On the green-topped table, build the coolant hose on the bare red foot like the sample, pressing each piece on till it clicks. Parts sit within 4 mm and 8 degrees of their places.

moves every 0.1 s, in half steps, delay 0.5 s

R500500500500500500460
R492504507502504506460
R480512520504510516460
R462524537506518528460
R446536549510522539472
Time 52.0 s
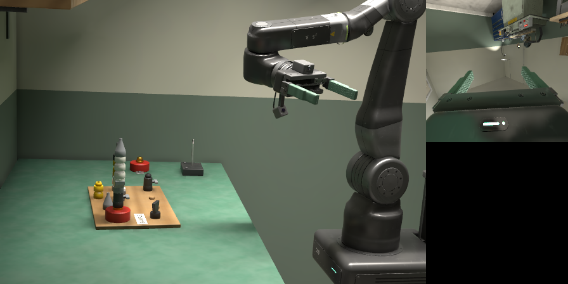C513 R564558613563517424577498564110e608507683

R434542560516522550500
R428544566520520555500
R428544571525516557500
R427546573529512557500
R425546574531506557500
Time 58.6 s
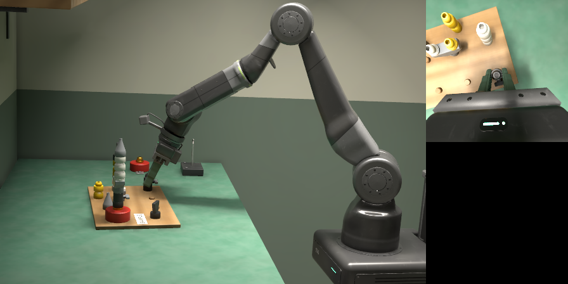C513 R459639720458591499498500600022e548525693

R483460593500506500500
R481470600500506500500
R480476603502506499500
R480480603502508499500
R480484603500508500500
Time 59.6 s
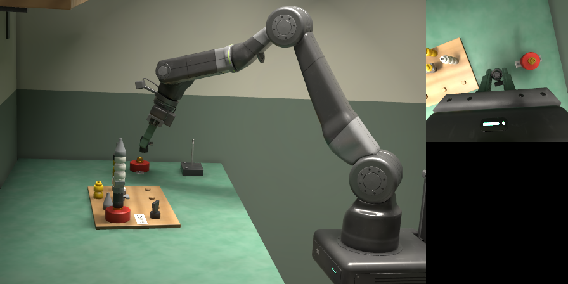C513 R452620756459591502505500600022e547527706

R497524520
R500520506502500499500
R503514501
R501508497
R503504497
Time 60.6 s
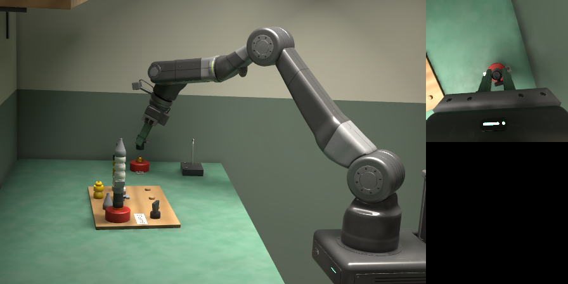C513 R447626782459591504509500600022e538541722

R501510496499500498500
R501520496499498496500
R501520497
R503518497499500498500
R503518497
R502518499
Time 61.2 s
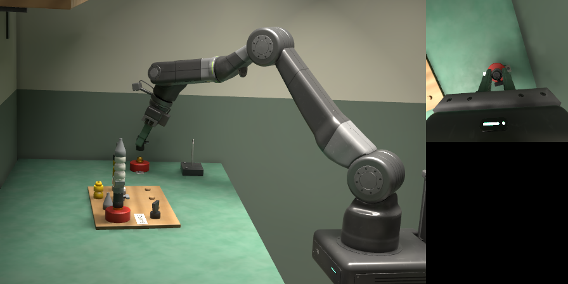C513 R447627782459591504509500600022e537542722

R502516499
R500520500
R500528500
R500534500
R500540500
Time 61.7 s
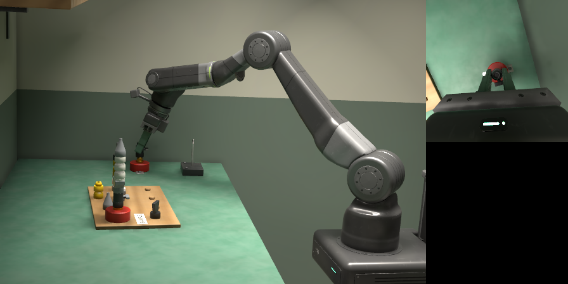C513 R447632782461592503508500600022e535544723

R499540498
R499540498
R499538498
R499530498
R500520500
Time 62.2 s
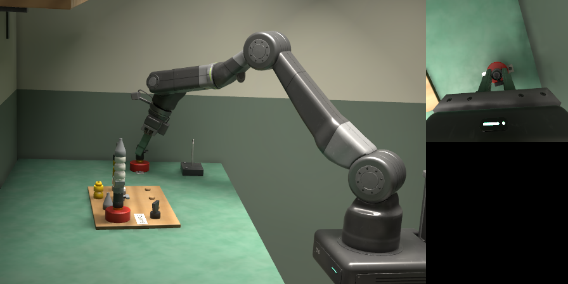C513 R447634782460591503508500600022e535545723

R500512500
R500504500
hold
hold
R502498499500500500500
hold
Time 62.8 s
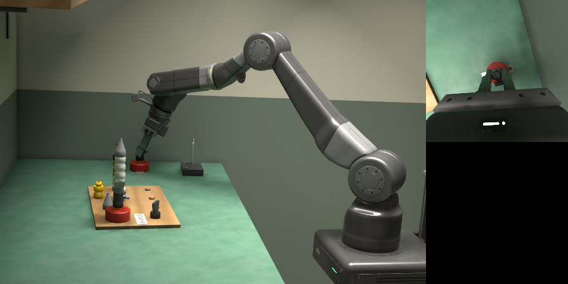C513 R447634782459591503508500600022e535545723

hold
hold
hold
hold
hold
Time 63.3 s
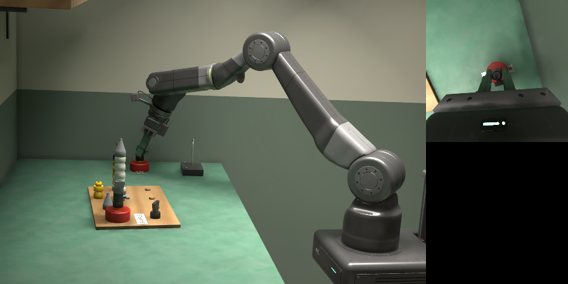C513 R447634782460592503508501600022e535545723

hold
R502498499500500500540
R502498499500500500540
R502498499500500500540
R502498499500500500540
R502498499500500500540
R503498497500500500540
R503496497500500500522
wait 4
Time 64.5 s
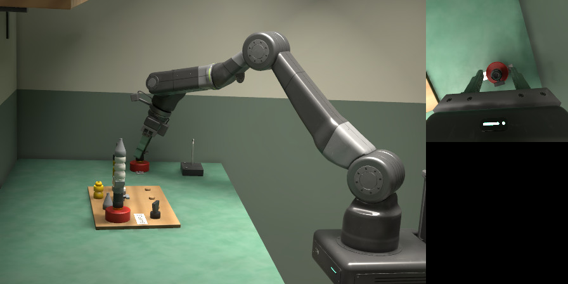C513 R447634782460592503508501600062e535545723

R502486499
R501468497
R500444489
R499426475502498499500
R501432444500494500500
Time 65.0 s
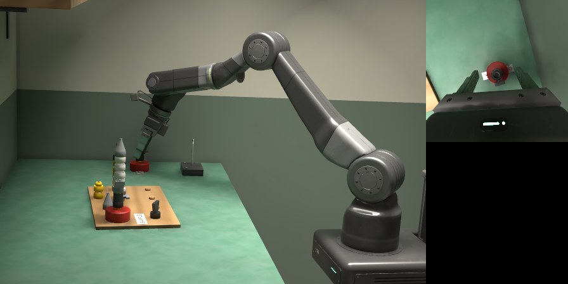C513 R447634782460592503508501600084e535544723

R502454410500492500500
R499474392500490500500
R499484386501488502500
R500492387501488502500
R502494387499486503500
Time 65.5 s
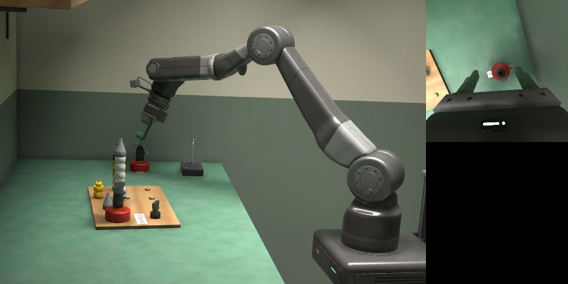C513 R446621778461592503507500600084e538541720

R500496387498486501500
R500498387500486500500
R499500386501484502500
R500500387499484503500
R502502387499486503500
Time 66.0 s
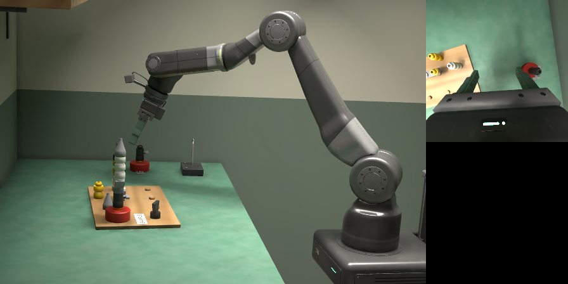C513 R445616746459591498496500600084e544529703

R500506387501488502500
R500512394500490500500
R501520404498492501500
R500526430
R503528461500498500500
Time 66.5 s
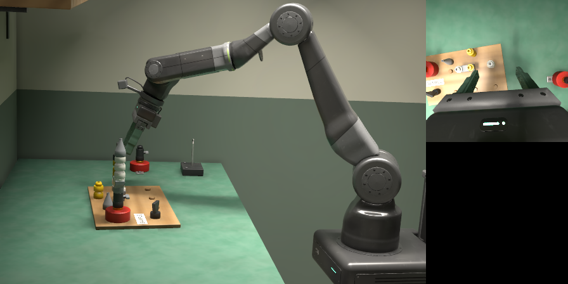C513 R444617715459591493482500598084e548524691

R501526485
R502520495
R502512499
R502506499
hold
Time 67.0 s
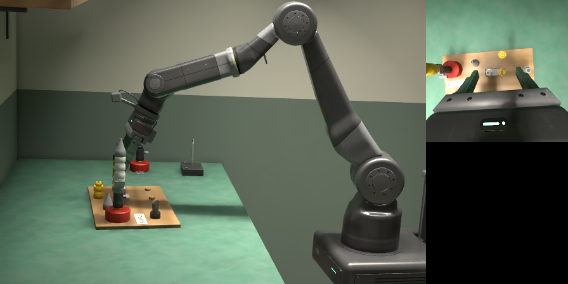C513 R443623694459591490476500597084e547524682

hold
R503520501499500503500
R503540501499502503500
R502546499
R502536499
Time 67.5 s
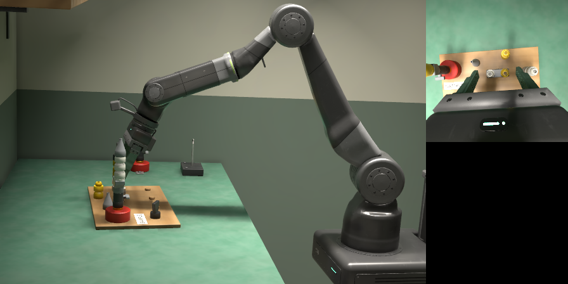C513 R443626693459591490476500597084e546525682

R502526499
R502518499
R502512499
R502508499
hold
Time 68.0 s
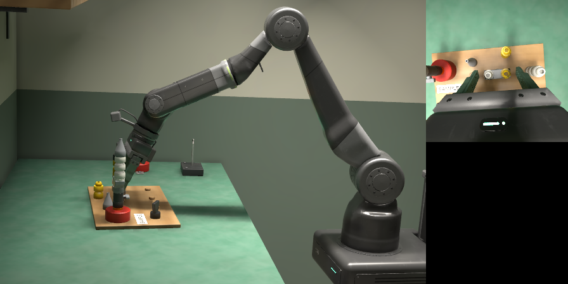C513 R443635693458590490477500597084e542528682

hold
hold
R502498499500500500460
R502498499500500500460
R503498501500500500460
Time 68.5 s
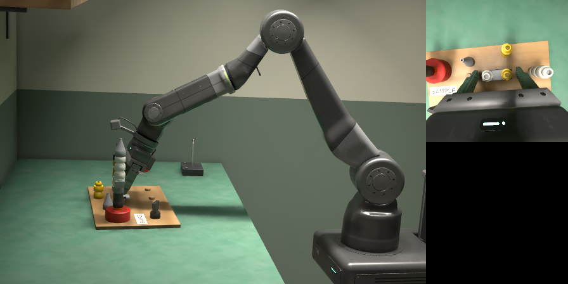C513 R443638693458590490477500597084e540529682

hold
R502498499501500502460
R502498499501500502490
R502488499500500500490
R502470499500500500490
R503444503
R503422509
R502414529500502500500
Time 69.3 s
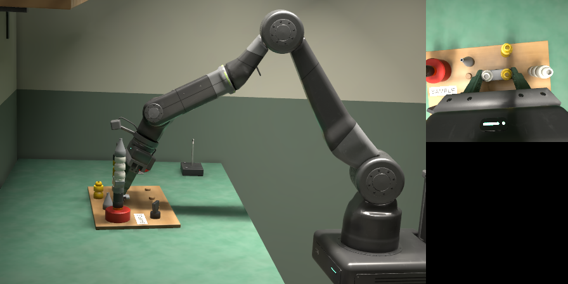C513 R443638693457590490477500597063e540529682

R501420555
R503440578500504500500
R504464594
R503478603500504500500
R502484606500504500500
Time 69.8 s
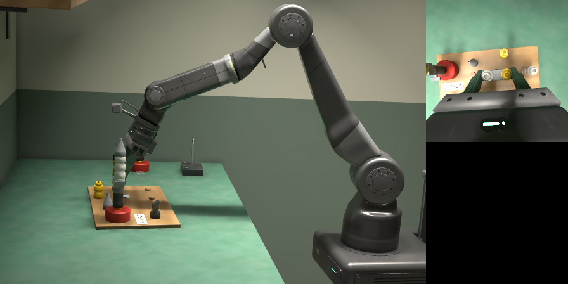C513 R443623696458590491478500597063e547524683

R504486605500504500500
R504486605500504500500
R504484605500504500500
R504486605503504501500
R504486605503506501500
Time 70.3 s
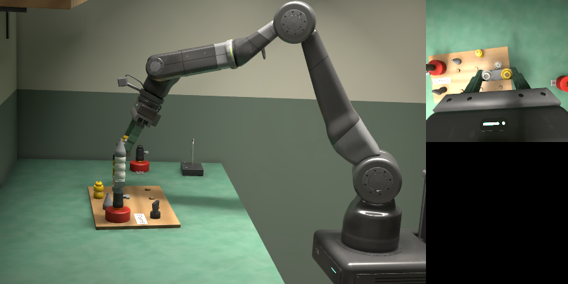C513 R444613719457590491480500598063e549524691

R503486603
R503484603500504500500
R504486605
R506496598500504500500
R505512583
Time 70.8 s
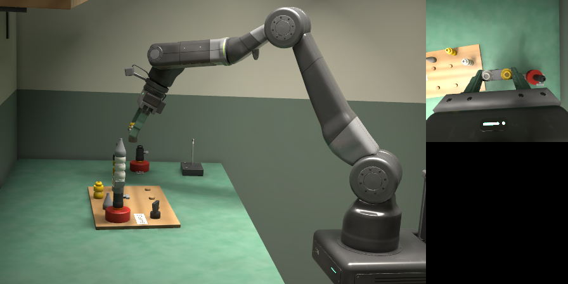C513 R445610750457590493484500599063e545529706

R502522559
R503528531
R503524509
R502518499
R501512497
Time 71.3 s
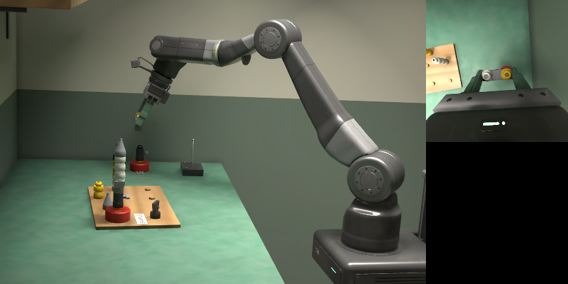C513 R446609777457590494487500599063e541538721

R502508499
R504502499
hold
hold
hold
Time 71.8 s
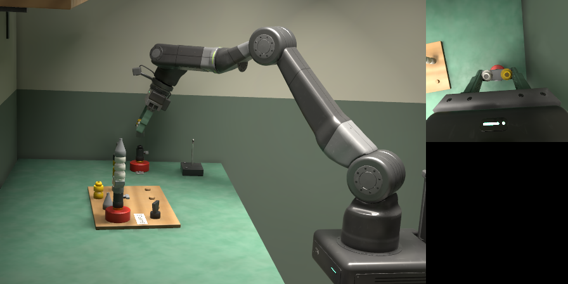C513 R446615782457590494487500599063e539541724

R503506497
R505516496
R505520496
R503518497
R503516497
R504516499
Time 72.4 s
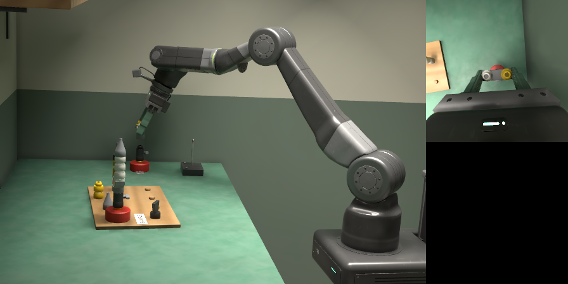C513 R446617782457590494487500599063e539541724

R504516499501500502500
R502516499
R501516497
R501522497
R501530497
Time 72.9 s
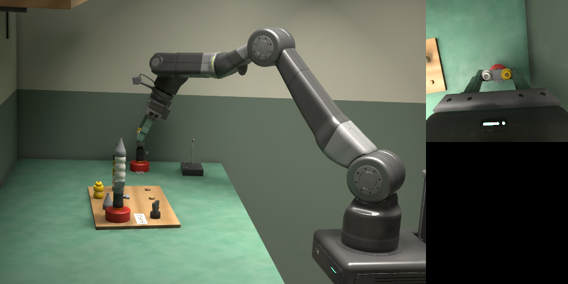C513 R446622781457590494487500599063e538542724

R501538497
hold
hold
R501528497
R501518497
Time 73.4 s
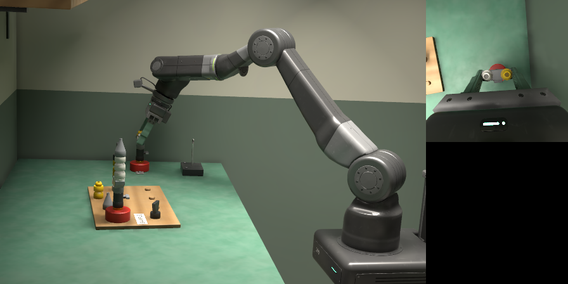C513 R446624781455589495487499599063e538542724

R501510497
R501502497
hold
hold
R503496497500500500500
hold
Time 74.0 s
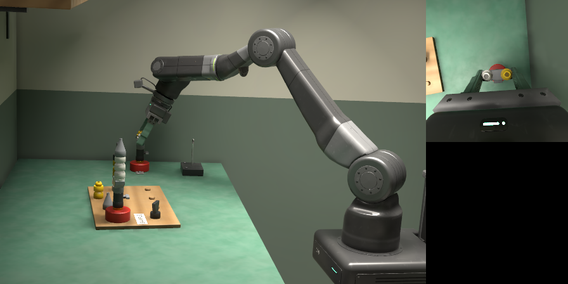C513 R446624781456589495487499599063e538543725

hold
hold
hold
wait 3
R504496499500500500521
hold
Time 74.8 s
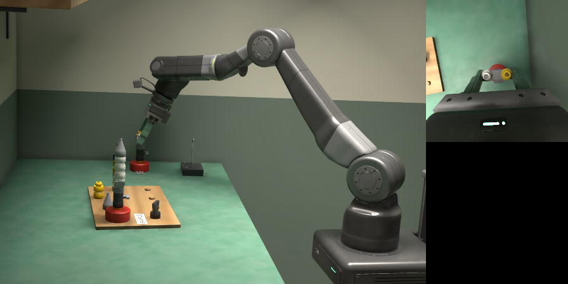C513 R446624781456590495487500599063e538542724

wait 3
R502490499
R501472497
R500446494
R499424485
R497430461499502498500
R491452427500504500500
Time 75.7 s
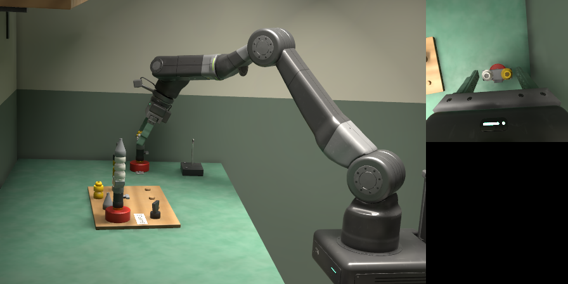C513 R446623781456590495487500599084e538542724

R484478402500506500500
R484494395500506500500
R484502397500506500500
R484504397500508500500
R484504395500508500500
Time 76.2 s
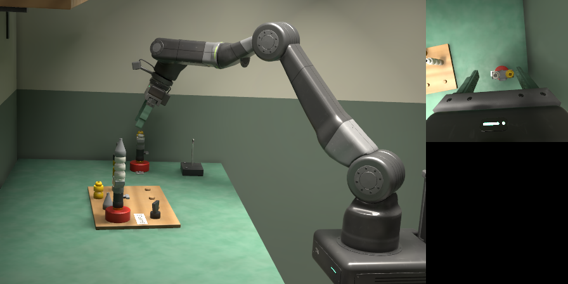C513 R445608773456590495489500599084e541536718

R484504395501508502500
R484504397501508502500
R484504397500508500500
R482504398500508500500
R484504395500508500500
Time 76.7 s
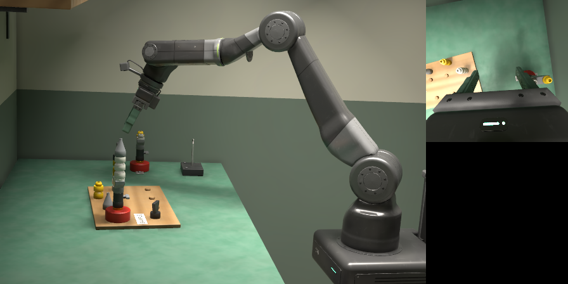C513 R440608748456590498495500600084e543530706

R484508395498506501500
R485514399498506501500
R487530416501506502500
R491546435
R497550461
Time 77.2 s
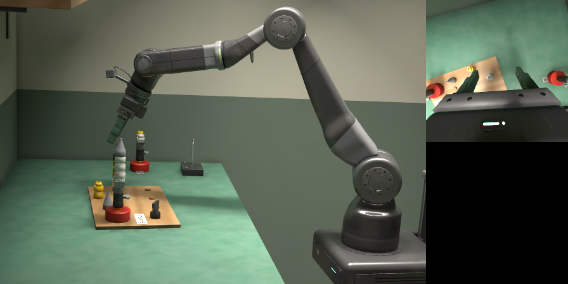C513 R433610717456590502504499600084e543527689

R498540484
R501528496
R502518499
R503510501
R503506501
